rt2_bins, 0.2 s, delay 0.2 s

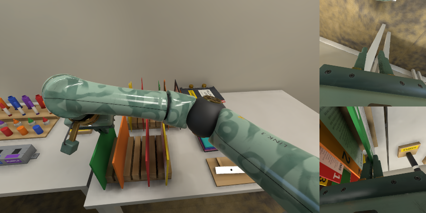R 519 93 1000, 41 -7 -91, 15 99 -1, 5. L 294 149 662, 19 -22 -96, 8 97 -21, 28. Base. Head -12 37. Camera 172 -18 1336, 78 -17 -61, -21 -98 0

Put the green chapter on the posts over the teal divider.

0 128 126 151 132 129 129 255 128 128 128 128 128 128 189 128 128 128 128 128
